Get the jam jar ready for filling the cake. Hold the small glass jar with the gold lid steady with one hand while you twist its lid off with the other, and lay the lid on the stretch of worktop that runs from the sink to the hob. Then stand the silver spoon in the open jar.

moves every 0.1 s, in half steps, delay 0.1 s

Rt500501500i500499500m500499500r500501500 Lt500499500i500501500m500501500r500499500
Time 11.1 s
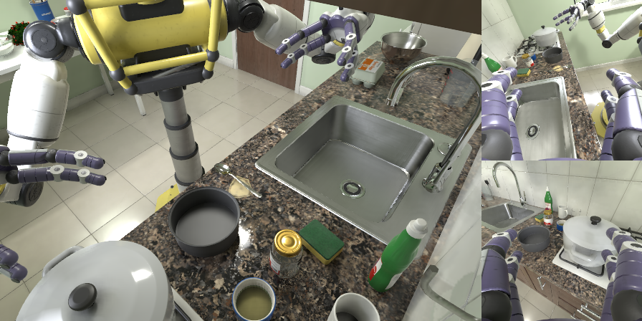C544 R405612336592529474474495404202t529383735i529616735m471616735r471384735e298685416 L553604467434536434435517574202t529617735i529383734m471383734r471617734e603656606

R506498510t500512500i500488500m500488500r500512500 L502500498496504492500t500488500i500512500m500512500r500488500
R514496526 L506498492490510478500i500512500m500512500r500488500
R527494542t500510499i500489499m500489499r500510499 L512498486485518464500t500490500i500511500m500511500r500489500
R535492551t500506499i500490499m500490499r500510499 L514496484481524454500t500494500i500511500m500511500r500489500
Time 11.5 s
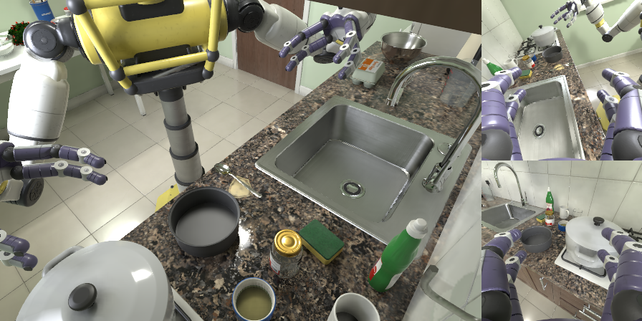C544 R408611340592530473474495404182t529396735i529603735m471603735r471396735e299686417 L555604466435541436444531577183t529604735i529396735m471396735r471604735e607652603

R545494557500502502500t500505500i500489500m500489500r500511500e518510502 L514496476479530446500t500495500i500511500m500511500r500489500e556416469
R557498559502504502500t500506500i500488500m500488500r500512500e528510500 L512496470479532442500t500494500i500511500m500511500r500489500e560392473
R565502555502504502500t500507500i500487500m500487500r500512500e530508496 L507496460481532444500t500493500i500511500m500511500r500489500
R559506545502504504500t500508500i500488500m500488500r500512500e528504494 L499496454485526450500t500492500i500511500m500511500r500489500
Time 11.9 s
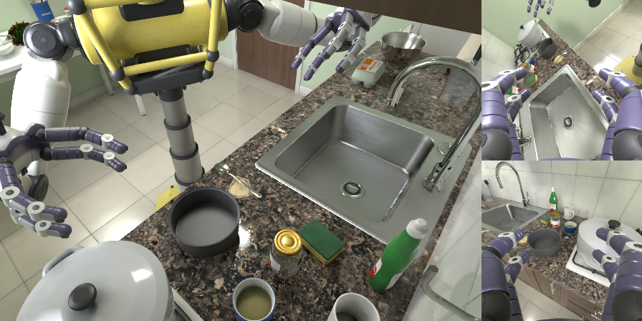C544 R420611353590531470470495405158t529404734i529588734m471588734r471411734e303688417 L557604459441558444484559579160t529596735i529410735m471410735r471590735e619630597

R553506539502504504500t500508500i500488500m500488500r500512500e530502492 L493496450487520456500t500492500i500511500m500511500r500489500
R538504527502502502500t500509500i500488500m500488500r500512500 L491494460491512468500t500492500i500511500m500511500r500489500e526406482
R520504516t500509500i500488500m500488500r500512500 L494496476496504484500t500491500i500511500m500511500r500488500e512464478
R512504508502498500500t500510500i500488500m500488500r500512500 L494498484496500494500t500491500i500512500m500512500r500488500e506508480
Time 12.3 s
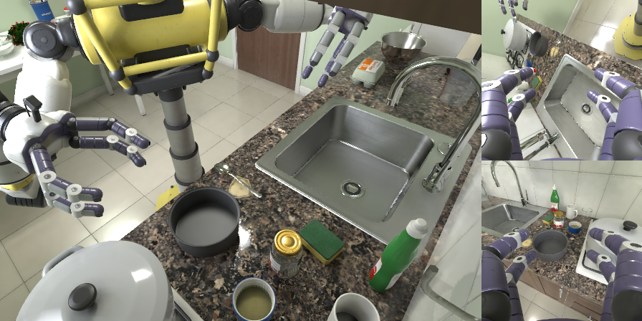C544 R428612359588534467467496406132t529416734i529573734m471573734r471426734e308688416 L557604451450569448509564576135t529585735i529424735m471424735r471576735e625606592

R512500508t500510500i500488500m500488500r500512500 L494498486496500494500t500491500i500512500m500512500r500488500e506514478
R512504506t500510500i500489500m500489500r500511500 L494502486498500494500t500490500i500512500m500512500r500488500e506508476
R510500506500500500500t500510500i500495500m500495500r500505500 L494498484498500494500t500490500i500512500m500512500r500488500e506502476
R508502508500502502500t500511500i500497500m500497500r500504500 L494498486498502494500t500490500i500512500m500512500r500488500e506500476
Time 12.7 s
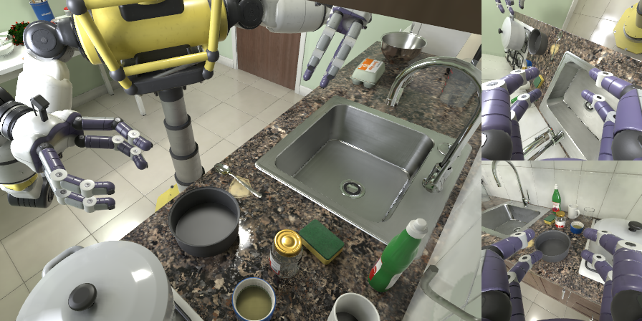C544 R431612360588534468467496406106t529429734i529560734m471560734r471439734e310688416 L556604448453571448513564575107t529572735i529439735m471439735r471561735e627605588

R510500506t500512500i500498500m500498500 L496498486498502494500t500489500i500512500m500512500r500488500e506502474
R512502506t500503500i500492499m500492499r500508499 L496498484498502492500t500489500i500512500m500512500r500488500e506502472
R512504506t500502500i500499500m500499500r500501500 L494500484498502492500t500488500i500505500m500505500r500495500e506500470
R510500508500502500500t500506500i500493500m500493500r500507500 L494498484498502494500t500488500i500505500m500505500r500495500e506504470
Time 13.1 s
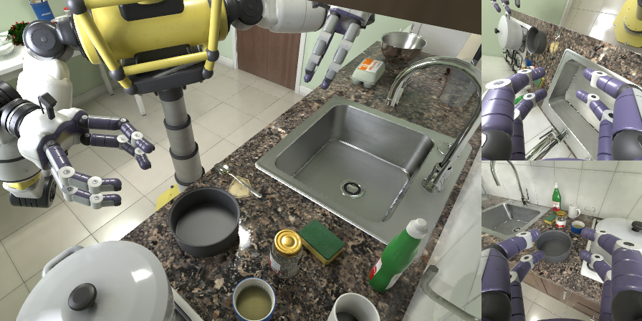C544 R433613362588535467466496406093t529437734i529556734m471556734r471444734e312688416 L555603445456573448518564574080t529558735i529452735m471452735r471547735e628605582

R510502508t500504500i500503501m500503501r500497501 L496500486498502494500t500488500i500504500m500504500r500496500e503510466
R512500508 L498498486498502492500t500498499i500505499m500505499r500495499e503512462
R512504508502500502500r500496500 L494498484498502492500t500498500i500502500m500502500r500498500e503514456
R520506512502502502500 L488500474500502490500t500494499i500507499m500507499r500493499e505532424
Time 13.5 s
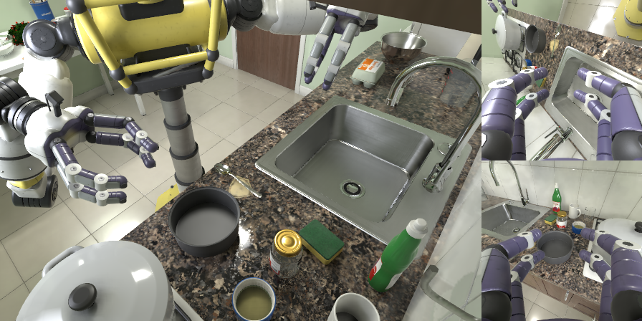C544 R436613363587536466465496406091t529442734i529558735m471558735r471442735e314688415 L554603442459575448523564573068t529550734i529456734m471456734r471543734e629607574

R530506518502504502500 L483500462500502486500t500485497i500517496m500517496r500483496e502540390
R538508519502506502500 L479498452500500484500t500499500i500499500m500499500r500501500
R538506521500506502500 L475496450498500482500t500502501r500507501
R544508525500506502500 L471498444498498480500
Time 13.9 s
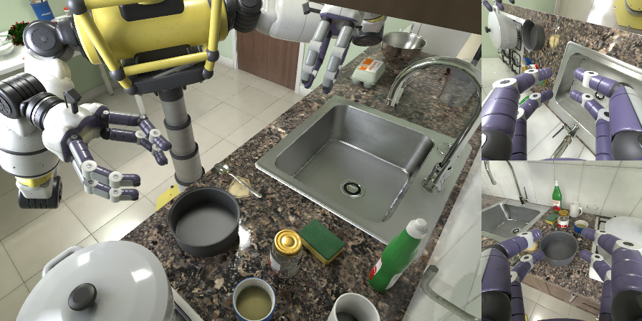C544 R443615367585537462461496408091t529442734i529558735m471558735r471441734e320688413 L550603433467579448531561573057t529543734i529460734m471460734r471539734e629614550

R559512531502508504500e556500489 L465498431498496478500
R567516533504508504500e570500491 L459498419498492476500
R577516539504510504500e582498493 L451496411498488476500
R581516543502510504500e588496495 L446494407496484478500
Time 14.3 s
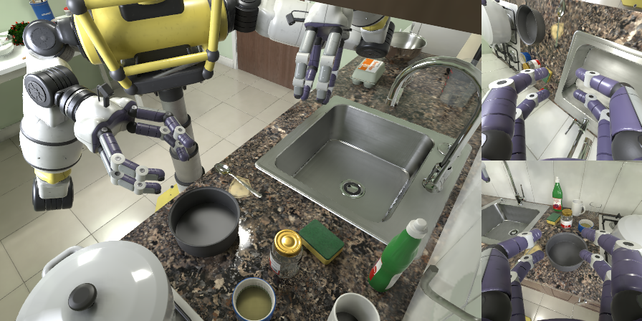C544 R457618374581541457454497411091t529441734i529558735m471558735r471441734e334688412 L543603416483583447537555575061t529544734i529457734m471457734r471543734e624611518

R585518543502512504500e582490491 L446498405496482480500
R587520541502512504500e549466465 L448502403494482482500e446466379
R585520539502510504500e523440442 L448502403494484484500e457440411
R579520535502508504500e515428434 L453502409496486486500e465414435
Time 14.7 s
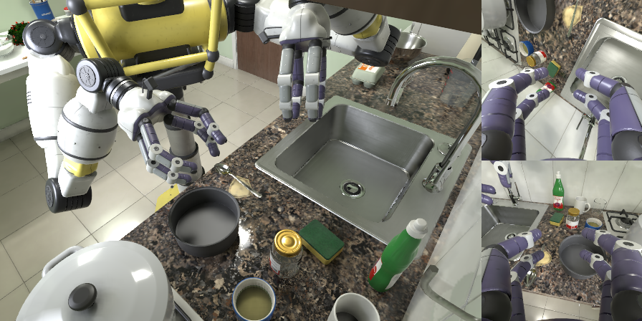C544 R475623382574543448444496417091t529441734i529558735m471558735r471441734e348682405 L533603394502584446535550579061t529544734i529457734m471457734r471543734e612601491

R570520527504506502500e519440448 L463504421498486490500e473416454
R560520517504504502500e523454464 L471506430498490496500e477430468
R558518515504502502500e511436450 L475508436498492498500e478438474
R556518513502504500500e497402428 L477510438500492500500e476440474
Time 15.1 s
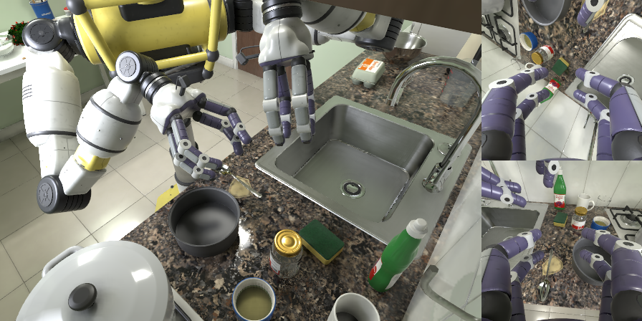C544 R489627387569545443438496422091t529441734i529558735m471558735r471441734e354669395 L527605378513585449530546584061t529544734i529457734m471457734r471543734e605583480

R556520509502504500500e497380420 L477512434502490502500e472438470
R554522505502504502500e507382434 L479512434504490502500e465452469
R560522497502506500500e519374442 L479516426506490504500e453474453
R568526491502506500500e529372450 L479522418512488506500
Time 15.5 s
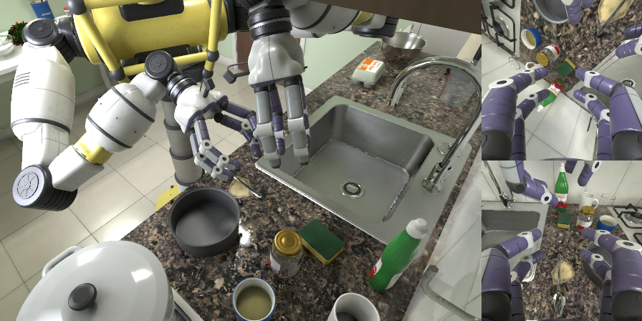C544 R501632389564544437432495427091t529441734i529558735m471558735r471441734e359644381 L522607364517588455522541589061t529544734i529457734m471457734r471543734e595572470

R570528481502506498500e539378463 L483530412516486510500
R570530471502508498500e540386471 L488536408520484514500
R565534463502506498500e534394479 L493538412522484516500
R555536455502506498500e526406486 L497540418524484516500e423486451
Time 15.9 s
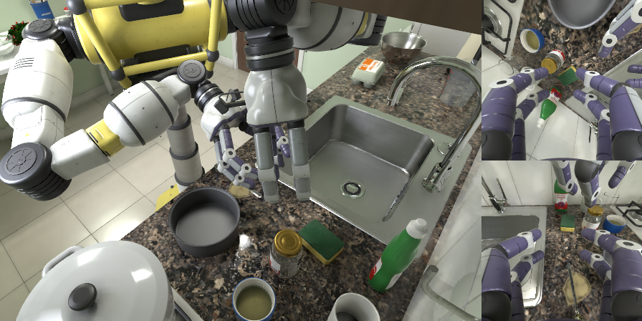C544 R516639384559541431425496434091t529441734i529558735m471558735r471441734e370620376 L519614346513596475508524597061t529544734i529457734m471457734r471543734e577572455

R545536453504504496500e516420490 L501540428522484516500e425482457
R535532453502502496500e510432492 L505532440518486514500
R529528454502500498500e502438492 L503530448516488512500
R523526456502500498500e502442494 L503528456512490508500
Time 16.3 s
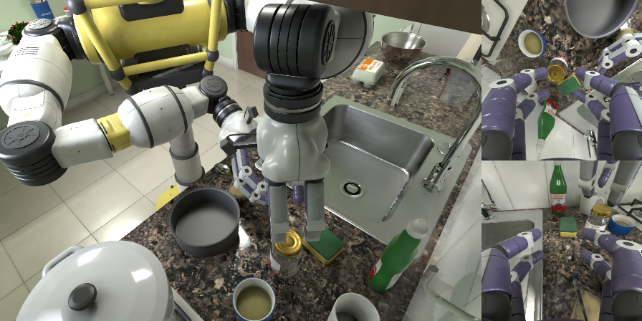C544 R525646374557538427422498437091t529441734i529558735m471558735r471441734e376606375 L519622334502600496496504600061t529544734i529457734m471457734r471543734e557570443

R519522462502500498500e506454498 L501522468508492504500
R516518472502500498500e502466498 L502514482
R512512478e504472500 L502506492496500498500
R506508488e498482498
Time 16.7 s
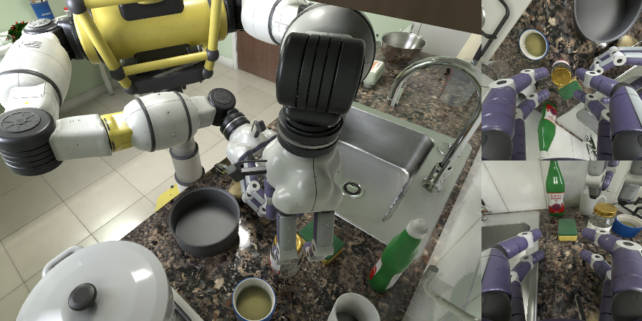C544 R529650367557537427421500438091t529441734i529558735m471558735r471441734e378599375 L520624330500600502493498600061t529544734i529457734m471457734r471543734e548570439

Re496492498 L500502500
hold
hold
L500516500t500495500i500504500m500504500r500496500
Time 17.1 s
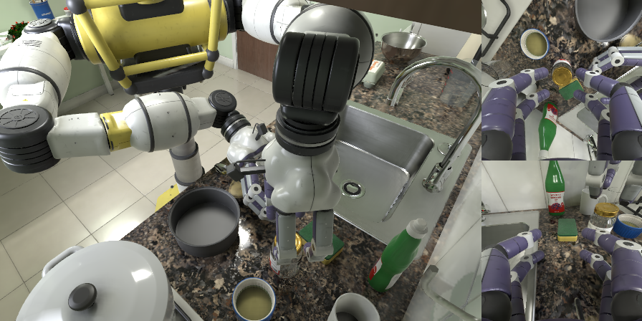C544 R529650367558537427422500438091t529441734i529558735m471558735r471441734e378598375 L520624330500600500493500600061t529544734i529457734m471457734r471543734e549570440

L500532498
L500540498t500498499i500504499m500504499
L500532500t500491498i500514497m500514497r500486497
L498526502t500497499i500505499m500505499r500496499
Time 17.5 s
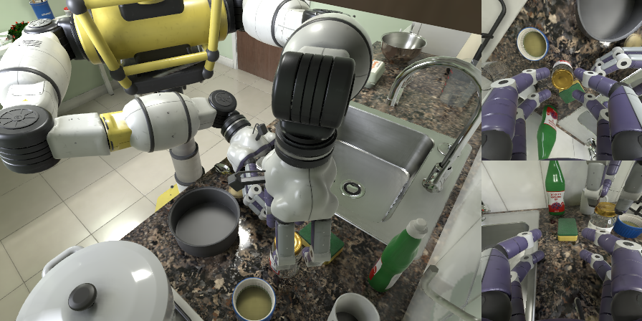C544 R529651367558538427422500438091t529441734i529558735m471558735r471441734e378598375 L520632329500600500493500600048t529538733i529464733m471464733r471537734e551574440

L500524500t500492499i500510498m500510498r500489498
L502520498t500505502i500493502m500493502r500507502
L502512500
L500506502r500509502
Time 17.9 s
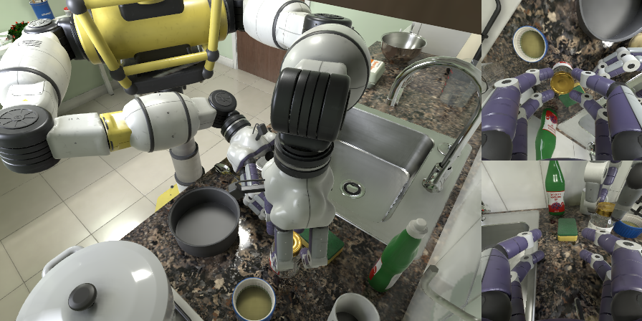C544 R529650367558538427422500438091t529441734i529558735m471558735r471441734e378598375 L520636329500600500493500600047t529537734i529464734m471464734r471536734e552576440

R500500500 Lr500503501
hold
hold
Lt500494500i500504500m500504500r500494500
hold
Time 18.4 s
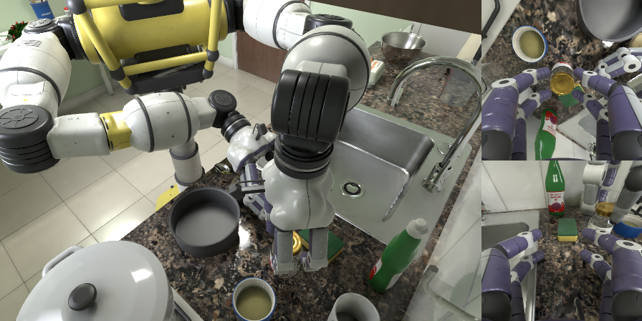C544 R529650367558538427422500438091t529441734i529558735m471558735r471441734e378598375 L520636330500600500493500600051t529539735i529462734m471462734r471539735e553577440

Lt500494500i500505500m500505500r500494500
Lt500494500i500504500m500504500r500494500
Lt500494500i500504500m500504500r500494500
Lt500494499i500504500m500504500r500494499
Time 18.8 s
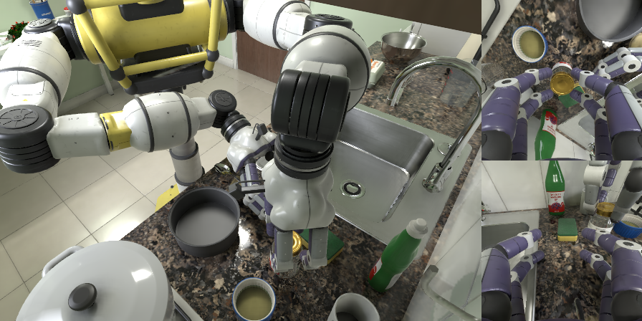C544 R529650367558538427422500438091t529441734i529558735m471558735r471441734e378598375 L520636330500600500493500600037t529530735i529467734m471467734r471531735e553577440

Lt500499499i500504500m500504500r500494499
Lt500496498i500505498m500505498r500494498
Lt500486495i500518493m500519493r500481493
Lt500477492i500530488m500531488r500469487
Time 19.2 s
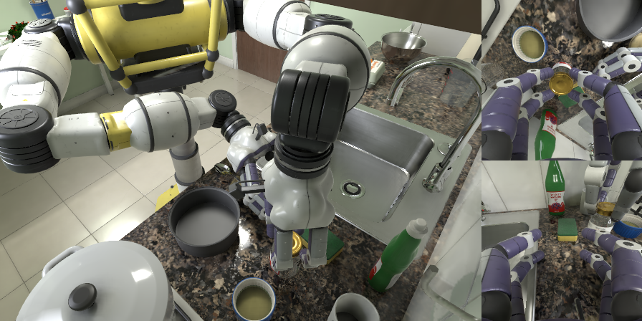C544 R529650367558538427422500438091t529441734i529558735m471558735r471441734e378598375 L520636330500600500493500600031t530527734i529470734m471470734r471528734e553577440

Lt500475490i500534486m500534486r500465485
hold
Li500534486
Lt499478491
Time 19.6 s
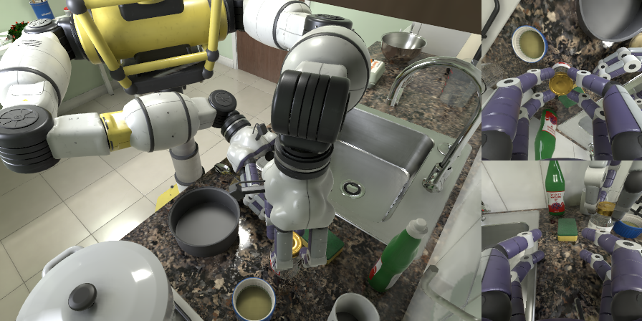C544 R529650367558538427422500438091t529441734i529558735m471558735r471441734e378598375 L520636330500600500493500600027t530524733i529471733m471472733r471526734e553577440

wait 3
R500502500t500501500i500499500m500499500r500501500 L500482504
R500504500e502494500 L502464508
R500504500e506494502 L506444514
R500504502e506494502 L512436520
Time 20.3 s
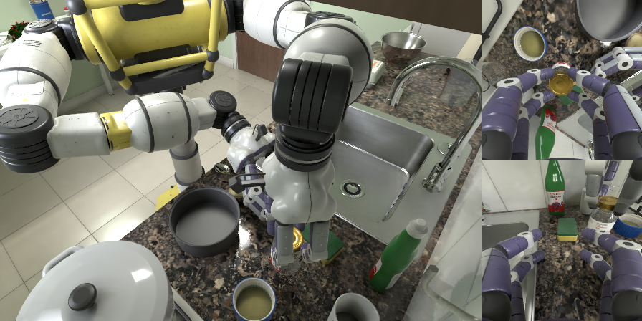C544 R529651367557538427422500438090t529442734i529558735m471558735r471442735e378597375 L520630331500600500493500600027t530524733i529471733m471472733r471526734e553574441

R500504500e500496500 L529444534
R500506500e502498500 L547460547e565472535
Re502498500 L563476557e583476547
R502504502 L565494561502502502500e583492549
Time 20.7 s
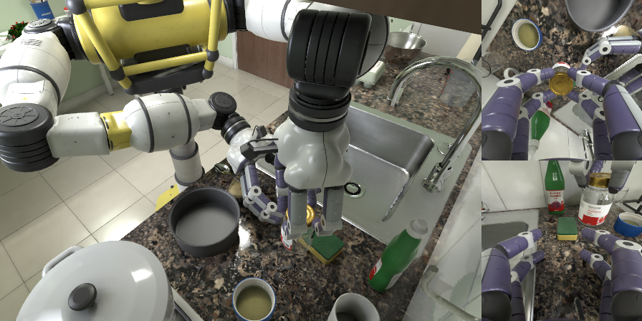C544 R529652367558537427422500438090t529442734i529558735m471558735r471442735e378597375 L529620341501600499493501600027t530524733i529471733m471472733r471526734e566568449

L557502565504510502500e579504549
L541506565504518504500e569498547
L519508560504526502500e553488541
L499508548504530502500e532488527
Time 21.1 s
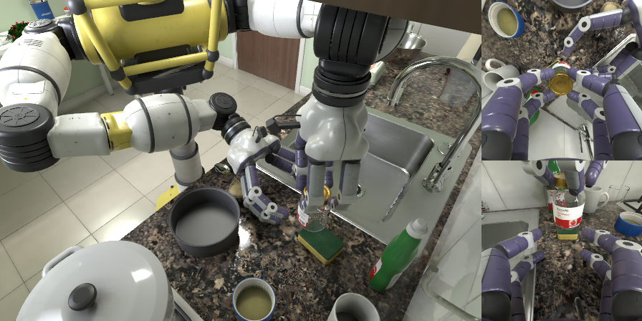C544 R529652367558538428422500438090t529442734i529558735m471558735r471442735e378597375 L538622354501600498506502600027t530524733i529471733m471472733r471526734e583567460

L483510536506530502500e516498514
L478512530506528502500
L478516526504526502500
L480524524504522502500
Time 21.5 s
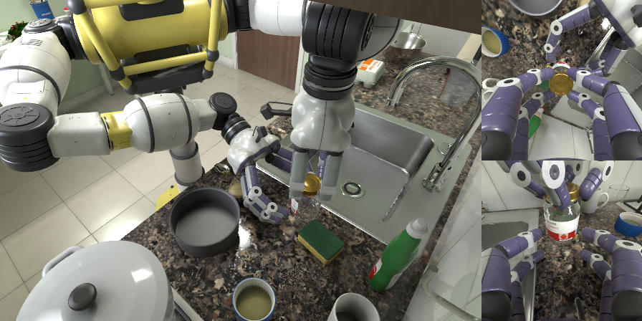C544 R529652367558538427422500438090t529442734i529558735m471558735r471442735e378597375 L534624361501600499527501596027t530524733i529471733m471472733r471526734e587568464

L484534520504516502500
L488542514502510502500
L494540508
L496534504
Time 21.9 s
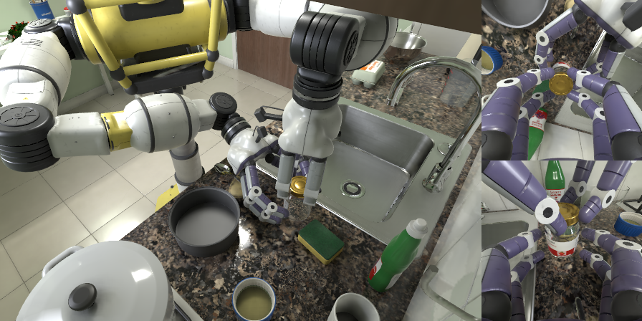C544 R529652367558538427422500438090t529442734i529558735m471558735r471442735e378597375 L531633365500600499535500594027t530524733i529471733m471472733r471526734e589572465

L498526502
L498518502
L498508502
hold
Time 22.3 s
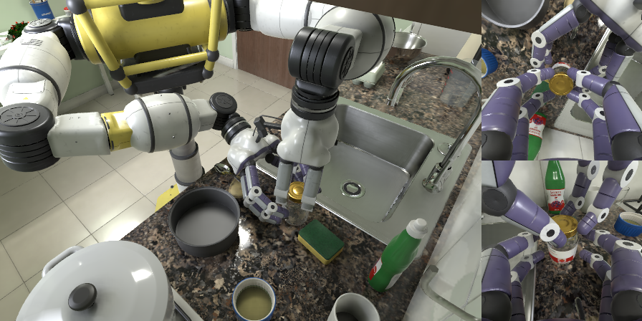C544 R529652367558538427422500438090t529442734i529558735m471558735r471442735e378597375 L531637365500600500535500594027t530524733i529471733m471472733r471526734e590575465

hold
Li501534486m501532487r501467486
Rt500505500i500495500m500495500r500505500 Li501534486m501532487r501467486
Lt498478491i501534486m501532487r501467486
Rt500505500i500495500m500495500r500505500 Li501534486m501532487r501467486
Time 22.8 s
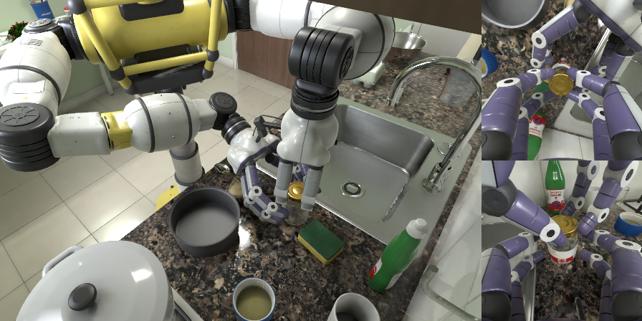C544 R529652367558538427422500438083t529446735i529555735m471555735r471445735e378597375 L531637365500600500535500594027t530524733i529471733m471472733r471526734e590575465

Rt500505500i500494500m500494500r500505500 Li501534486m501532487r501467486
Rt500505500i500494500m500494500r500505500 Li501534486m501532487r501467486
Rt500505500i500494500m500494500r500505500 Li501534486m501532487r501467486
Rt500505500i500494500m500494500r500505500 Li501534486m502532487r501467486
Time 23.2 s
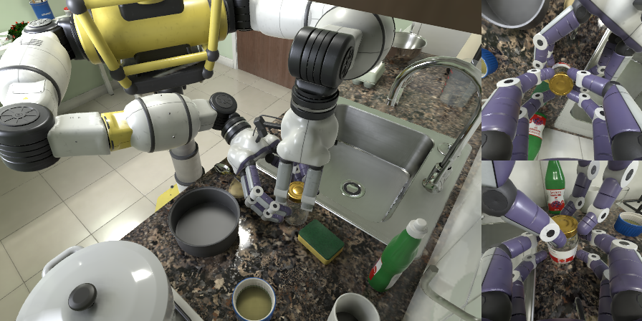C544 R529652367558538427422500438071t529452735i529549735m471548735r471451735e378597375 L531637365500600500535500594027t530524734i529471733m471472733r471526734e590575465

Rt500505500i500499500m500494500r500505500 Li502534486m502532487r502467486
Rt500505500m500499499r500505500 Li502534486m502532487r502467486
Rt500500499r500505500 Li502534486m502532487r502467486
Rt500499500i500500499r500505500 Li502534486m502532487r502467486
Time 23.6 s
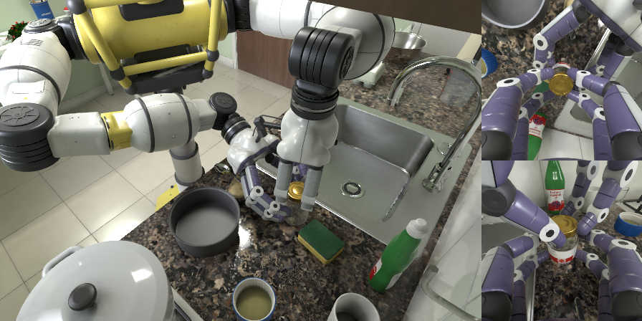C544 R529652367558538427422500438067t529456735i529549735m471547735r471456735e378597375 L531637365500600500535500594027t530524734i529471733m471472733r471526734e590575465

Rt500501500i500497499m500498500r500501500 Li502534486m502532487r502467486
Rt500511498i500484496m500484497r500514496 Li502534486m502532487r502467486
Rt500521494i500470492m500471492r500527491 Li502534486m502532487r502467486
Rt500526492i500461488m500462488r500537487 Li502534486m502532487r502467486
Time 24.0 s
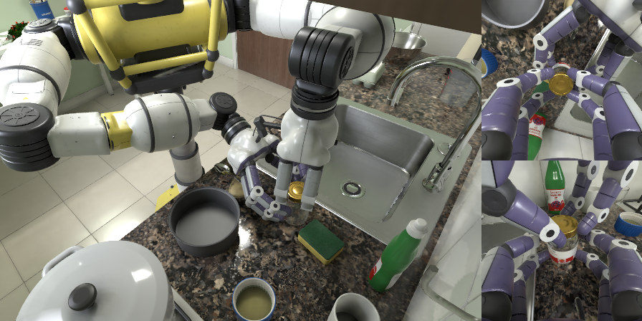C544 R529652367558538427422500438063t530458734i529546734m471545734r471459734e378597375 L531637365500600500535500594027t530524734i529472733m471472733r471526734e590575465

Lt499478491i502534486m502532487r502467486
Li502534486m502532487r502467486
Li502534486m502532487r502467486
Li502534486m502532487r502467486
Li502534486m502532487r502467486
L500504500500490500500i502534486m502532487r502467486
L500504500500478500500i502534486m502532487r502467486
L500502500502458500500i502534486m502532487r502467486
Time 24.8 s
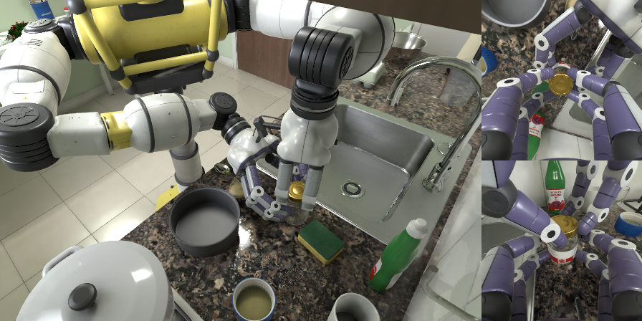C544 R529652367558538428422500437062t529458734i529546734m471545734r471459734e378597375 L531637365500600500528500596027t530524734i529472733m471472733r471526734e590574465

R498500500 L498502500502436500500i502533486m502533486r502467485e498486502
L498502500500418500500i502533486m502532486r502467485e498450510
L498502500500406500500i502533486m502532486r502467485e498446512
L500502500500404500500i502533486m502532487r502467485
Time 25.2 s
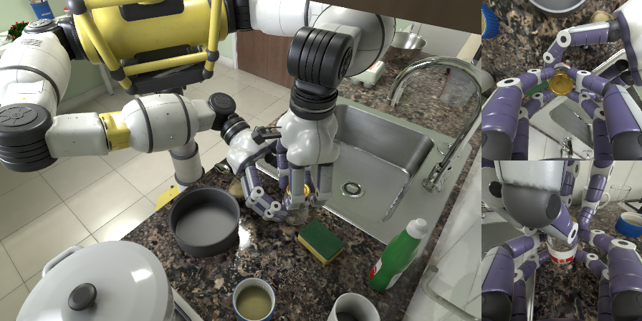C544 R529652367558538428422500437062t530458734i529546734m471545734r471459734e377597375 L530636365500600500472500596027t530524734i529472733m471472733r471526734e589567466

L500502498500406500500i502533486m502532487r502467485
L500502500500408500500i502533486m502532487r502466485e500484506
L500502500500408500500i502533486m502532487r502466485
L502502498500408500500i502533486m502532487r502466485
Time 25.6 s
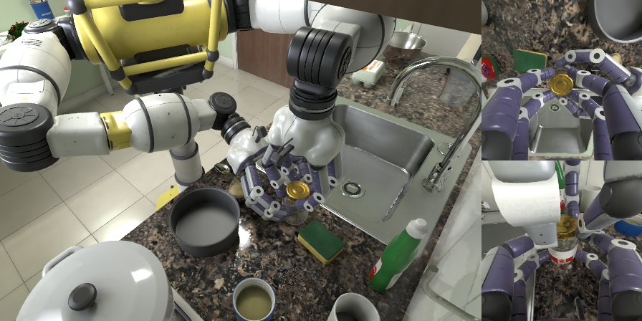C544 R529652367558538428422500438062t530458734i529546734m471545734r471459734e378597375 L530636365500600500416500554027t530524734i529472733m471472733r471526734e589563466

L502502498500406500500i502533486m502532487r502466485
L500502500500408500500i502533486m502532487r502466485
L500502500500406500500i502533486m502532487r502466485e498484504
L502500500500408500500i502533486m502532487r502467485
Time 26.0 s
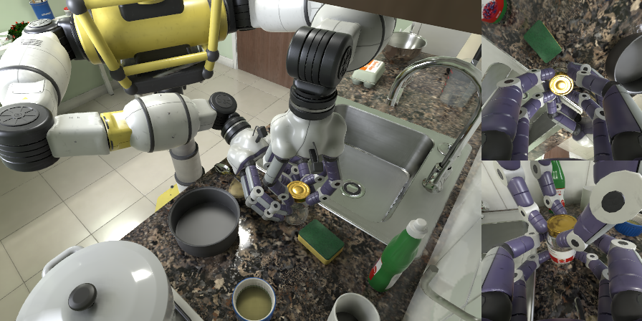C544 R529652367558538428422500438062t530458734i529546734m471545734r471459734e378597375 L530636365500600500401500485027t530524734i529472733m471472733r471526734e588561467

R500500500 L502500498502408500500i502533486m502532487r502466485
L502500498502406502500i502533486m502532487r502466485
L502500500500406500500i502533486m502532487r502466485e496480504
L502500500500406500500i502533486m502532487r502467485
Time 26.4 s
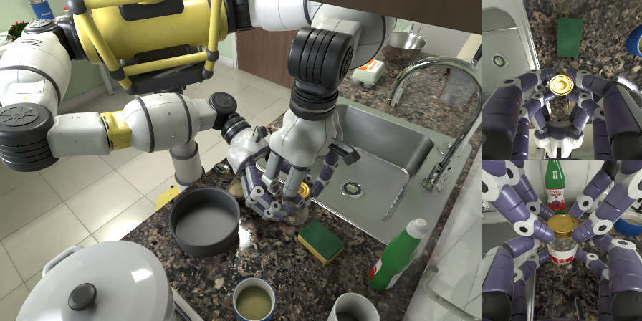C544 R529653367557538428422500438062t530458734i529546734m471545734r471459734e378597375 L530636364500600500435500424027t530524734i529472733m471472733r471526734e588557468

L500500500500406500500i502533486m502532487r502466485
L502500498502408502500i502533486m502532487r502466485
L502500500502406502500i502533486m502532487r502467485e494482502
L502500500500408500500i502533486m502532487r502467485
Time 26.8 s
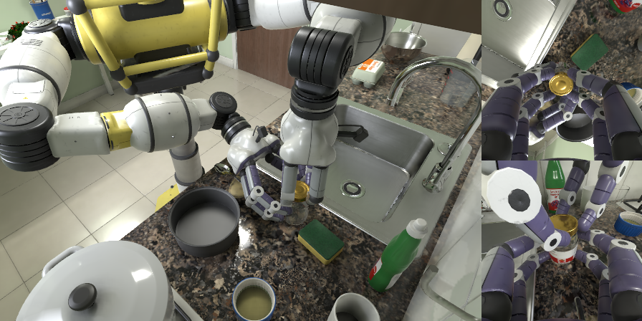C544 R529653367557538428422500438062t530458734i529546734m471545734r471459734e378596375 L531636364500600500502500400027t530524734i529472733m471472733r471526734e586554468

L500500500500408500500i502533486m502532487r502466485
L502500500500408500500i502533486m502532487r502466485
Rt500525492r500535489 L502500500500408502500i502533486m502532487r502467485
L500500502500406502500i502533486m503532487r503467485e494476506
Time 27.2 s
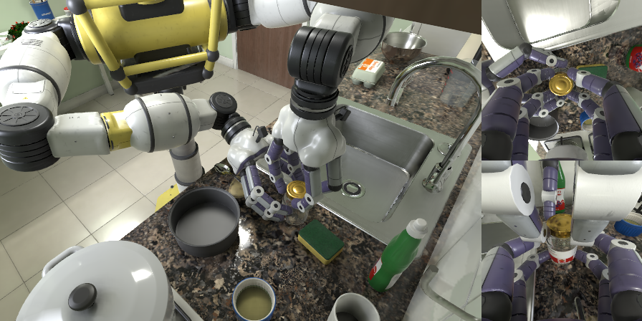C544 R529652367557538428422500438062t530458734i529546734m471545734r471459734e378596375 L531636364500600500567500426027t530524734i529472733m471472733r471526734e585550469

L502500502500406502500i503533486m503532487r503467485
L500500500500406500500i503533486m503532487r503467485
L500500500500404500500i503533486m503532487r503467485
L500500502500402502500i503533486m503532487r503467485
